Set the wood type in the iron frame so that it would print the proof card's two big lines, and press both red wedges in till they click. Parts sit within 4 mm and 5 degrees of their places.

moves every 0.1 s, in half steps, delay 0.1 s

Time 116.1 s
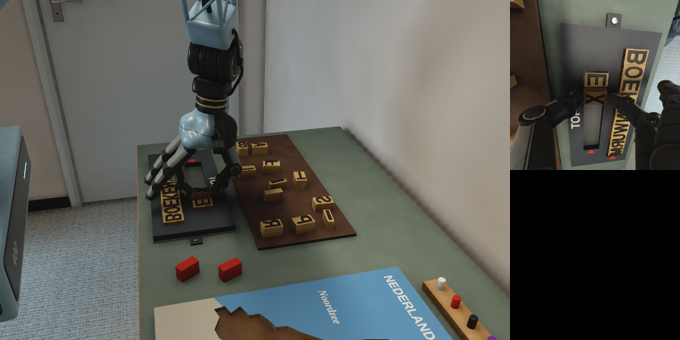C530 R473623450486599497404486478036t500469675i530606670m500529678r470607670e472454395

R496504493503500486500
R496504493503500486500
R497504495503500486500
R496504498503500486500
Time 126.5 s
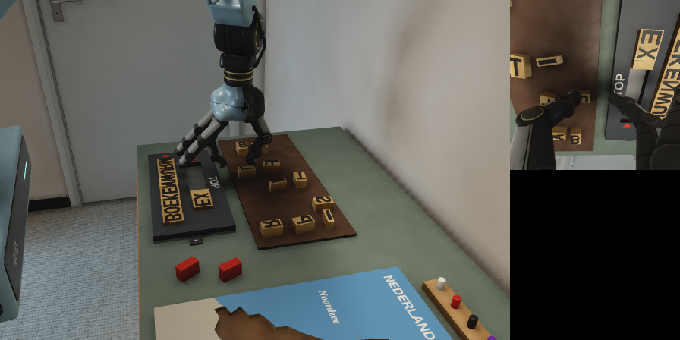C530 R491617473496600499402496479042t500466676i530624658m500532678r470625657e470458404

R514510514
R503504505
hold
hold
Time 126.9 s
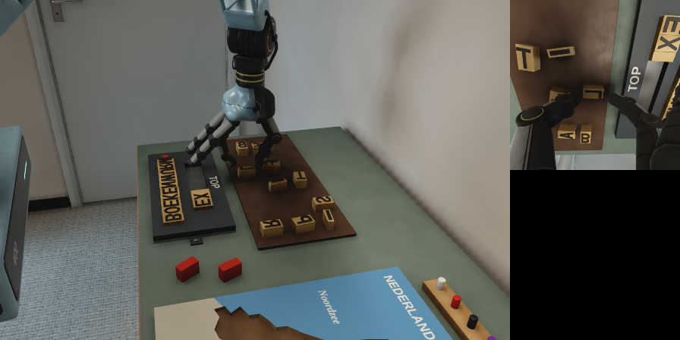C530 R496619477496600500402496479042t500466676i530624657m500532678r470625657e474462406

hold
R500506500
R500512500
R500520500500502500500
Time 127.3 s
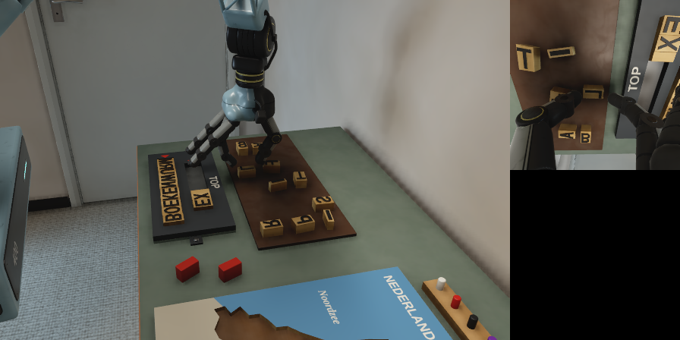C530 R496619477496600500402496479042t500466676i530624657m500532678r470625657e474462406

R500522500
R499520498
R499516498
R500510500
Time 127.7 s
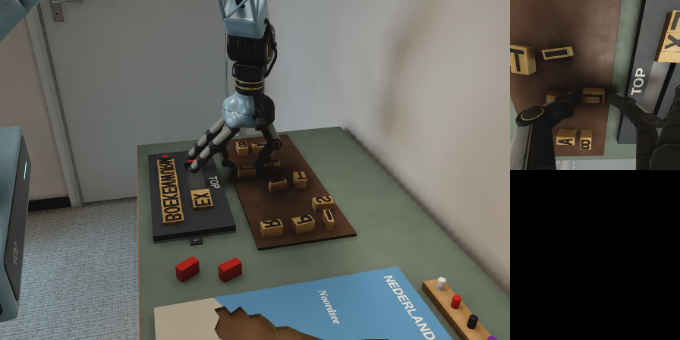C530 R496623477496600500402496479042t500466676i530624657m500532678r470625657e475464408

hold
hold
hold
Rt500503501m500496500
Rt500504501
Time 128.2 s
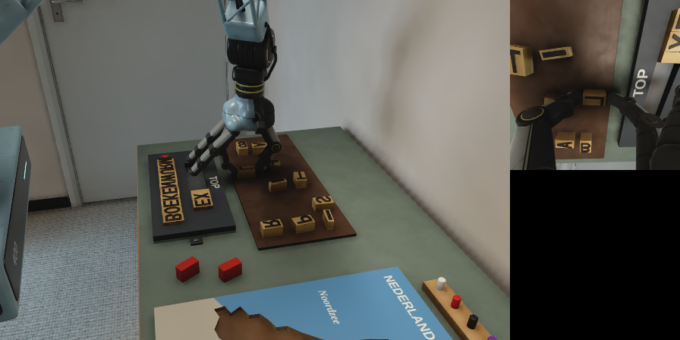C530 R496625477496600500402496479042t500466676i530624657m500532678r470625657e475465409

Rt500501500m500497499
Rt500504499i500495504m500493498r500497503
R499492498i500493506r500494505
R499480498t500504499i500492506r500492506
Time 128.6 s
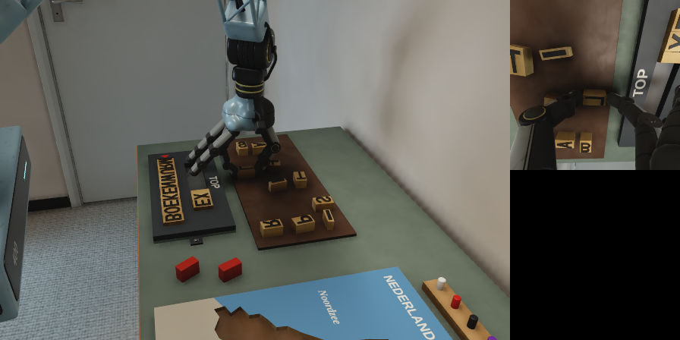C530 R496625477496600500402496479037t500468676i530623658m500528678r470624657e475465409

R498468497i500492506r500493506
R494464494t500504499i500492506r500492506
R480470484498500501500i500492505r500492505
R461480470498498504500i500493505r500497502
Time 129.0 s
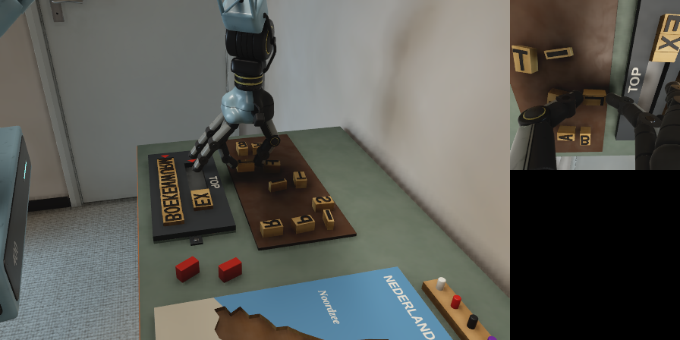C530 R495619476496600500402496479036t500468676i530613666m500528678r470615665e473462406

R440490456497498507500i500495503r500496502
R426496446498498508500r500495503
R421500442498498511500
R426502446498498511500e487480477
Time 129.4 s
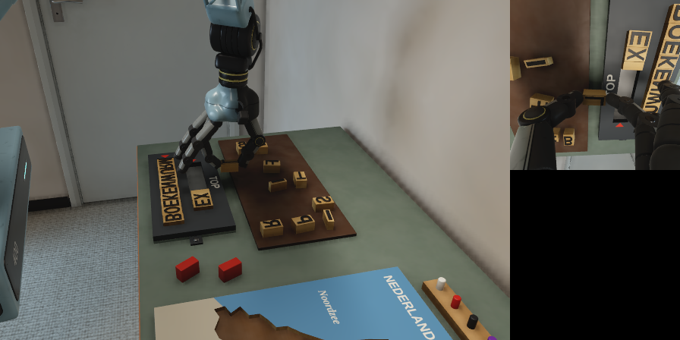C530 R484617468493600499403493478036t500468676i530606671m500528678r470608669e470456401

R441506458498498508500e490486488
R457512471e495494496
R476512482499500503500
R490508492499500503500
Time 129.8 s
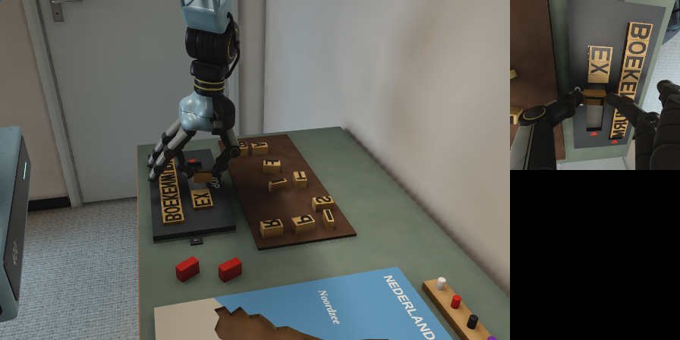C530 R471618459488599498403488477036t500468676i530606671m500528678r470606671e467452398

hold
hold
hold
R499508498503500501500
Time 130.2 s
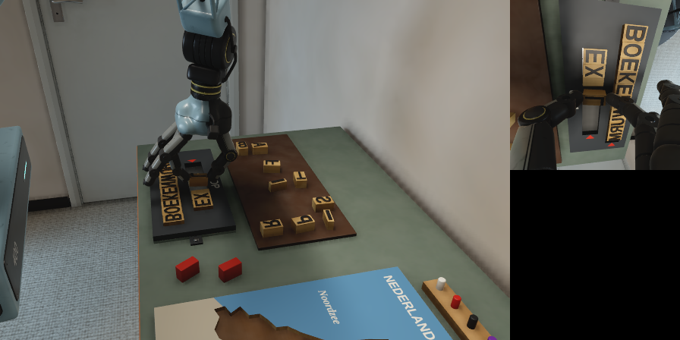C530 R470619458487599498403487477036t500468676i530606671m500528678r470606671e468453398

R498516497506500498500
R498518497
R499514498
R503508501
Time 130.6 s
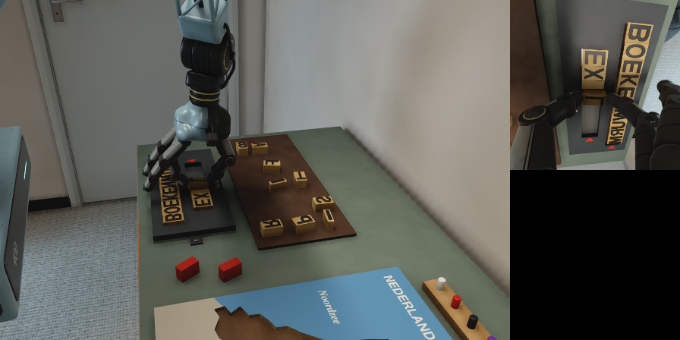C530 R469622458488599500403488477036t500468676i530606671m500528678r470606671e469454398

R506504501
R504502499
R502504499
R499504496502500496500
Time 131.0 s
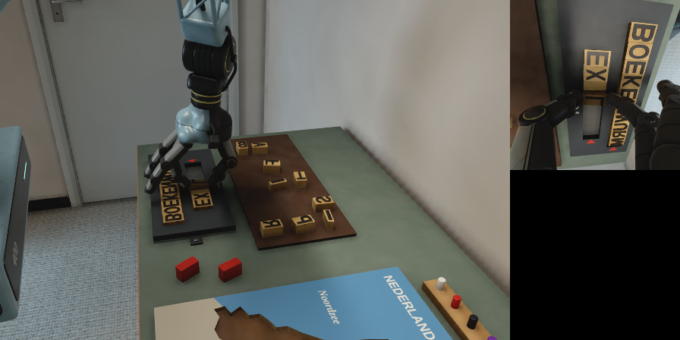C530 R470623458488599500403488477036t500468676i530606671m500528678r470606671e470455399

R497504495502500492500
R496502493502500489500
R497504495502500489500
R497504495502500489500
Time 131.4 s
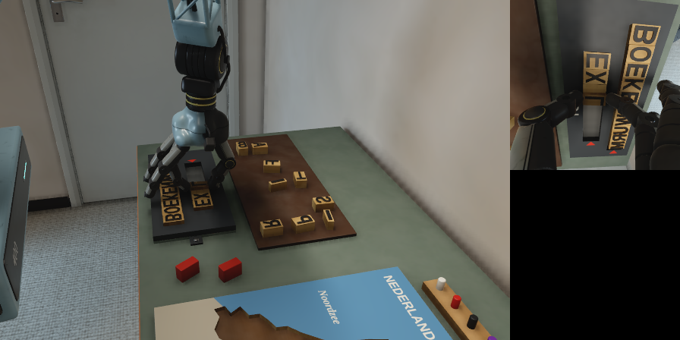C530 R470624457493600502403494477036t500468676i530606671m500528678r470606671e466453401

R496504498502500489500
hold
R500502500501500497500
hold
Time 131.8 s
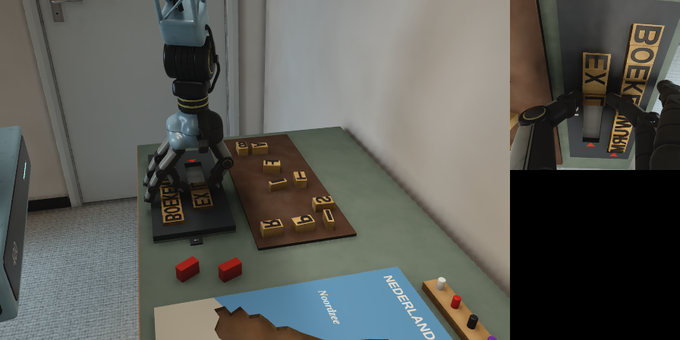C530 R470624457499600503403500477036t500469676i530606671m500528678r470606671e459451405

hold
Rt500503499m500496499
Rt500501500m500499500
Rt500499500m500501500
hold
Rt500499500m500501500
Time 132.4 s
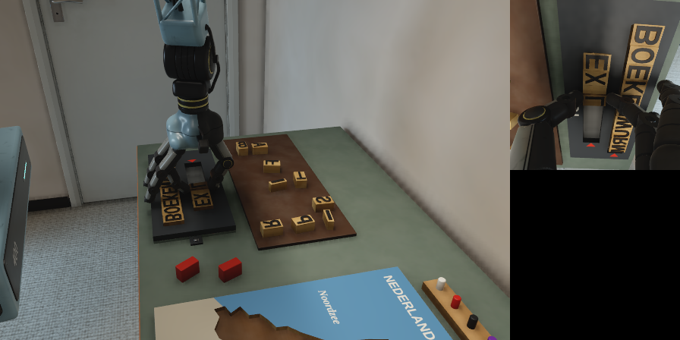C530 R470624457500600503403500477037t500468676i530606671m500529678r470606671e459451406

Rt500498500m500501500
Rt500497500m500502500
hold
R500498500m500502500
R499486498t500498500m500502500
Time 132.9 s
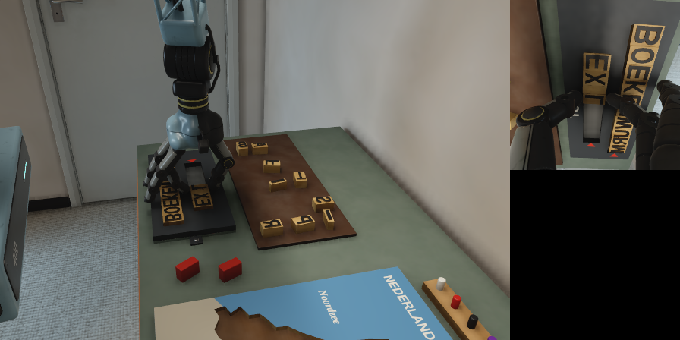C530 R470624457499600503403500477040t500466676i530606671m500530678r470606671e459451406

R502472499t500499500m500502500
R513464494500504500500t500501500i500507496r500507496
R527466490500510500500t500501500i500513491r500513491
R546478482500524500500i500514490r500514490
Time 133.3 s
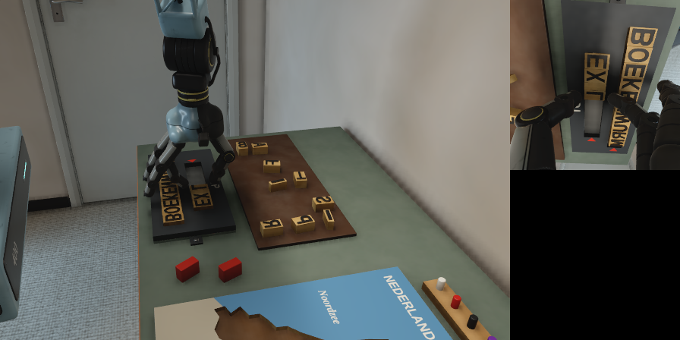C530 R470620456500600503403500478043t500465676i530607670m500532678r470607670e458448402

R560488475498540501500i500511492r500511491
R576496469499556503500i500507494r500507494e514502486
R586498467499568503500e517504489
R591500464499574503500i500502498r500502498
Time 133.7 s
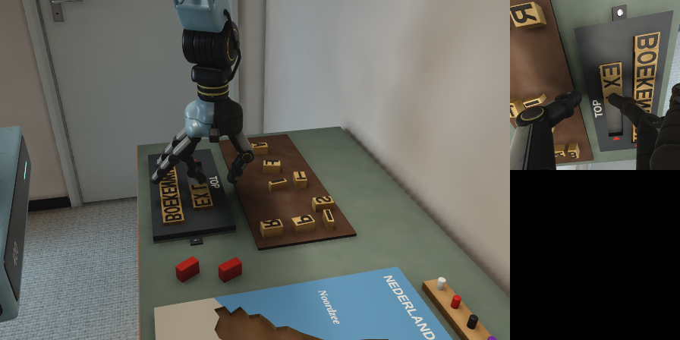C530 R482616452499600503400499504043t500466676i530622659m500532678r470622659e460447397

R593500463498576501500
R592502461500578500500i500501499r500501499
R590500462501578502500
R593500463501576502500
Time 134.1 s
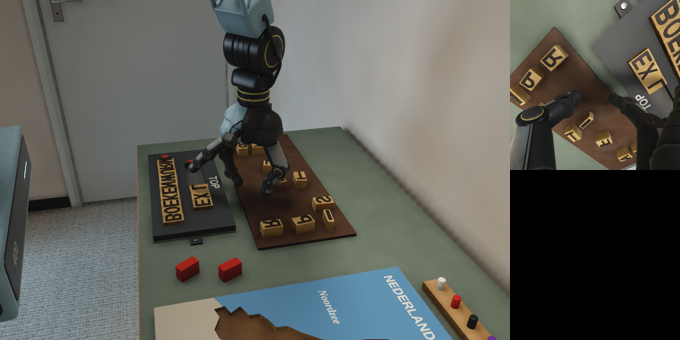C530 R501617444499600503417498555043t500466676i530624657m500532678r470624657e465449394

R593500463501576502500
R588500463501574502500
R584500464501570502500
R579500467500558500500
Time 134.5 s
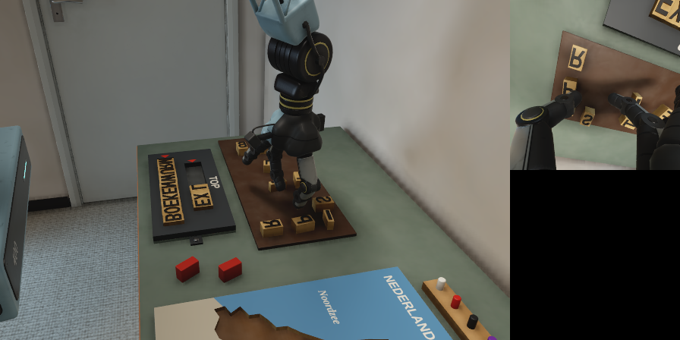C530 R520617437499600505458495591043t500466676i530624657m500532678r470624657e470452393

R571504473500544500500e519518507
R555510478500526500500
R538514485502512499500
R518512491
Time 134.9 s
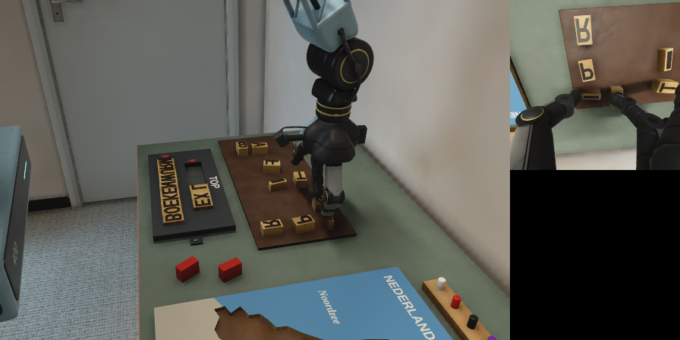C530 R535617431500600505491495599043t500466676i530624657m500532678r470624657e475456393

hold
hold
hold
R501506502499498498500
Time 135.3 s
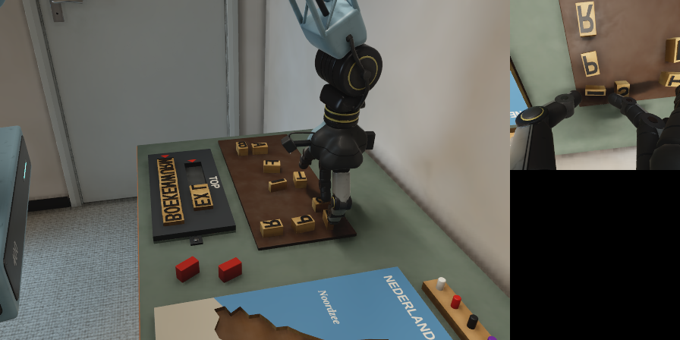C530 R537619430500600506492494600043t500466676i530624657m500532678r470624657e477457392

R502514503499496498500
R502520503
R502522499
R499520498
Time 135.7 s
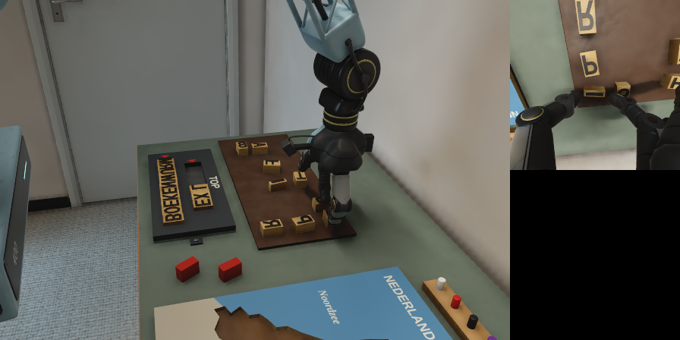C530 R538621431501600505490495599043t500466676i530624657m500532678r470624657e478459394

R500516500
R500510500
hold
hold
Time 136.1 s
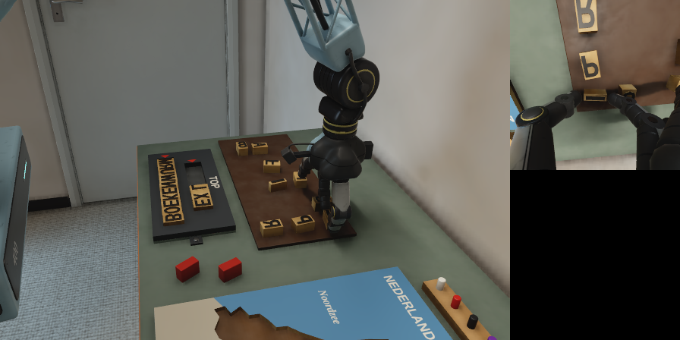C530 R538625430501600505490495599042t500466676i530624657m500532678r470624657e480461394

hold
Rt500503500m500497500
Rt500504500m500496500
Rt500501500m500500501
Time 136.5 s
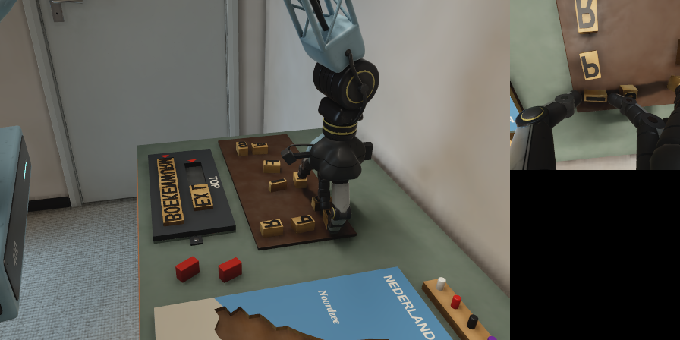C530 R538625430501600505490495599041t500466676i530624657m500532678r470624657e480461394

Rt500503499i500498502m500496499r500498502
Ri500494505m500495498r500495505
Rt500504499i500493506m500494498r500493506
R500492500i500492506m500495499r500492506
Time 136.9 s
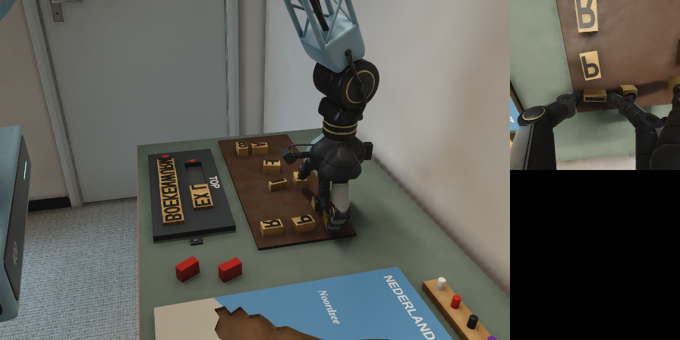C530 R538625430501600505490495599036t500469675i530621660m500529677r470622660e480461394

R500480500i500492506r500493505
R497468502i500492506r500492506
R491464504i500493505r500492505
R476468511500496500500i500493504r500493504
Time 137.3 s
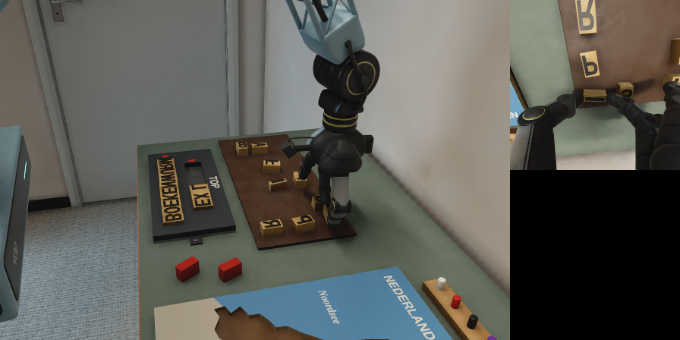C530 R537620431501600505490495599036t500469675i530611667m500529677r470612667e478458393

R458478520500488500500
R441488530501474502500i500497502r500498501
R431498534501456502500
R425500535501442502500
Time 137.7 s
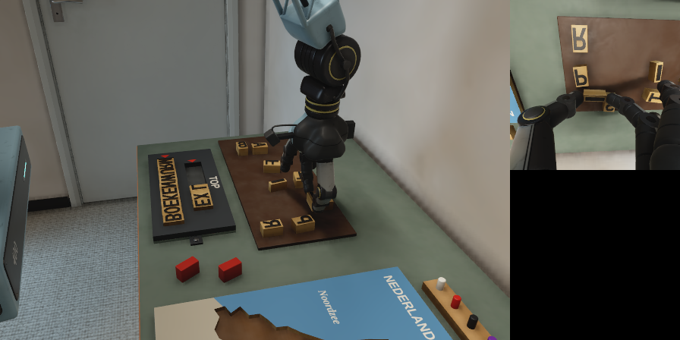C530 R528617435500600506477494597036t500469675i530606671m500529677r470606670e472454393

R420500539504434502500
R417500541504428502500
R416500539502428503500e492494498
R413498543502428503500e492496503
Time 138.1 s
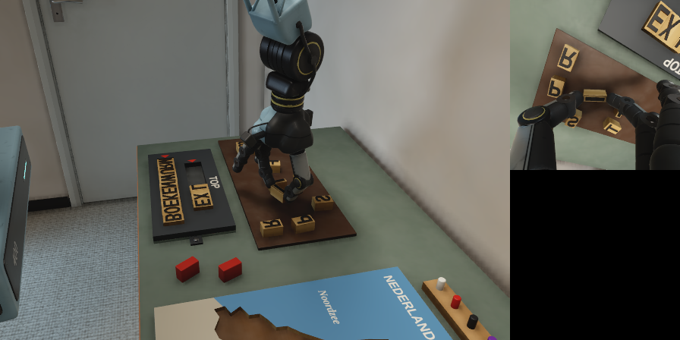C530 R511617443496600507434493575036t500469675i530605671m500529677r470606670e470451391

R414500545503428505500e495500503
R418500542502428506500e501504504
R415500542502428506500e502506511
R416500544501428504500
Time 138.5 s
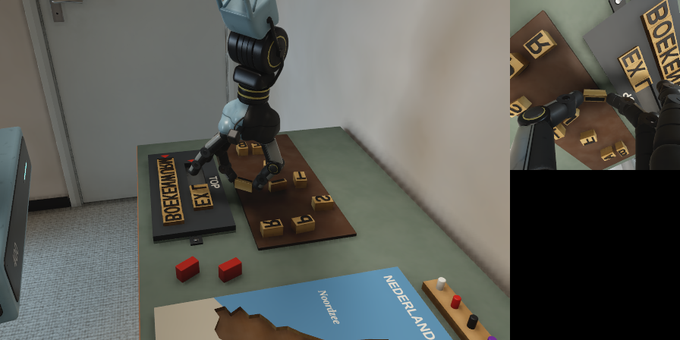C530 R493617451491599504406490533036t500469675i530605671m500529677r470606670e469451392

R421500540501432504500
R426502537501442504500
R431502534501454504500
R442506529499470503500
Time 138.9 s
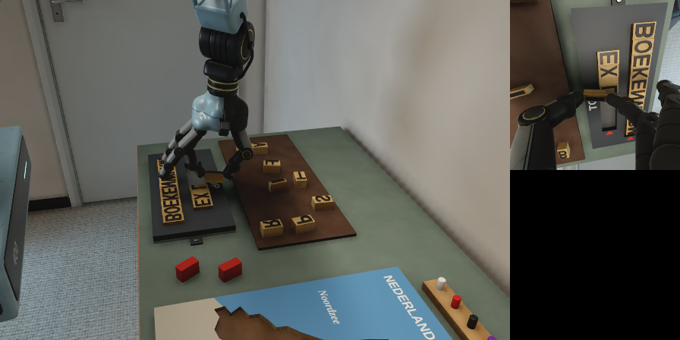C530 R477617459488599499402488487036t500469675i530605671m500529677r470606670e468452396

R457512521499486503500
R473512513501496502500
hold
R498500501500500500500
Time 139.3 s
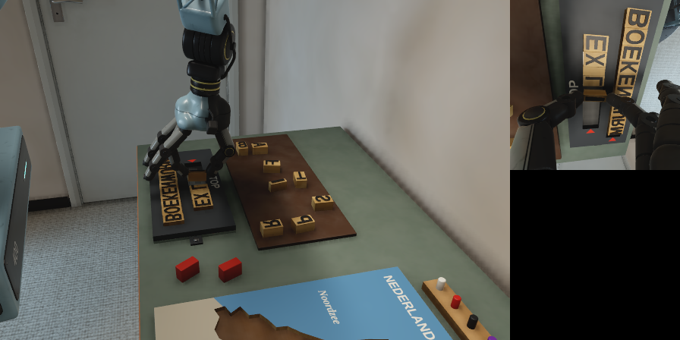C530 R469619463487599498404487477036t500469675i530605671m500529677r470606670e467454401

hold
hold
R501508497502500499500
R502516496504500499500
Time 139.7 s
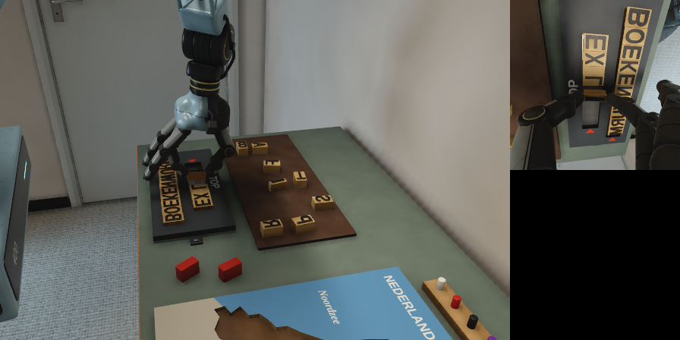C530 R469619463487599498404487477036t500469675i530605671m500529677r470606670e467454401

R501518497504500499500
R501514497
R503508501
R506504501
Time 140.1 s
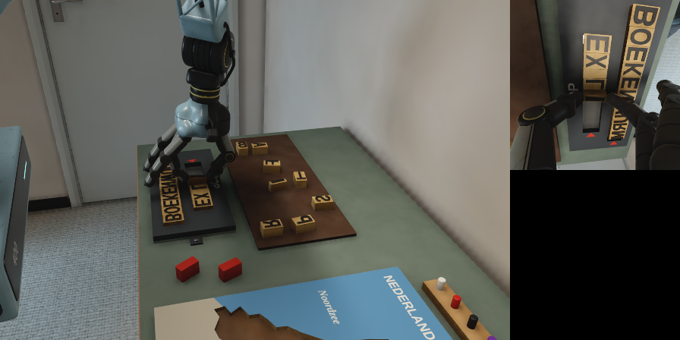C530 R469622463487599500403487477036t500469675i530605671m500529677r470606670e469455402

R504504499
R502504499501500497500
R499504498501500494500
R497504495502500492500
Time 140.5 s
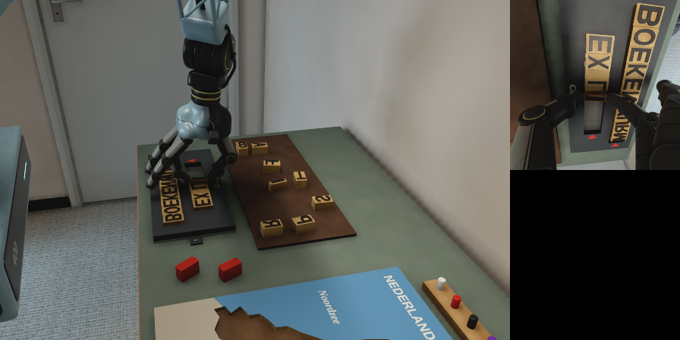C530 R470623463488599500403488477036t500469675i530605671m500529678r470606670e469456403

R497504492502500489500
R496504493503500486500
R495504496503500486500
R496504498502500489500
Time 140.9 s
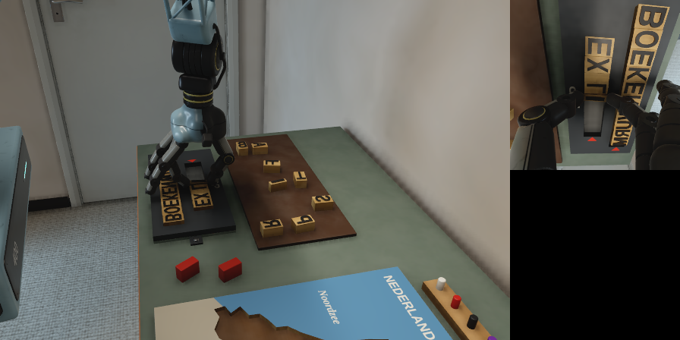C530 R469624462495600502403495477036t500469675i530605671m500529678r470606670e463453406

hold
R499502498501500497500
hold
R500500500
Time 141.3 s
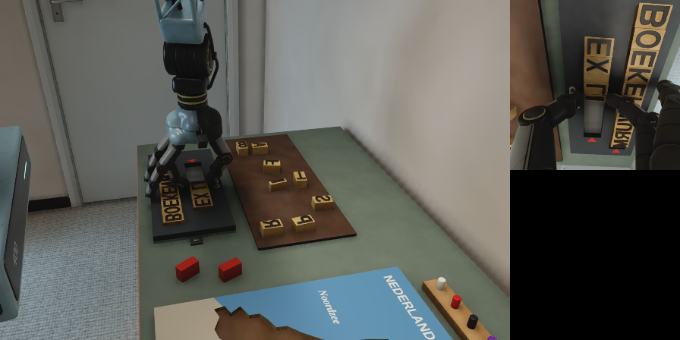C530 R469624462500600503403501477035t500469675i530605671m500528677r470606670e458452409

Rm500497500
Rt500501500m500499500
Rt500499500m500500499
Rm500501500
Rt500499500
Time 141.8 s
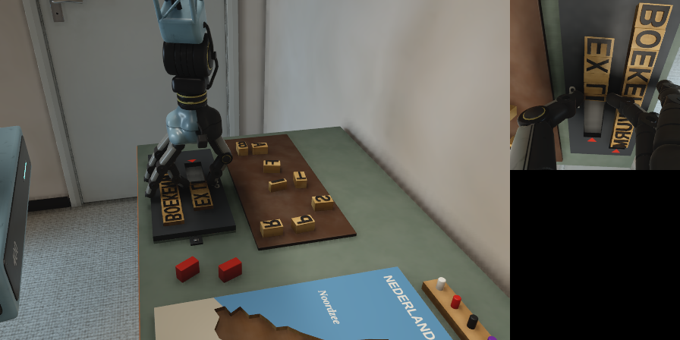C530 R469624462500600503403501477037t500469675i530605671m500529677r470606670e457452409

Rt500499500m500501500
R500498500t500499500
R500486500t500499500m500501500
R500474500500502500500
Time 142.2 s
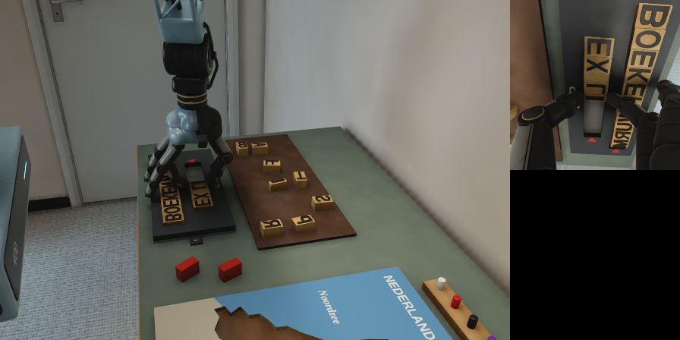C530 R469624462500600503403501477039t500468675i530605671m500530677r470606670e457452409

R503466505500510500500t500499500i500509494m500501500r500509494
R508470512500522500500t500499500i500514490r500513492
R513478523500542500500i500515489m500501501r500512491
R514486529498562501500t500499501i500511492m500501501r500509493
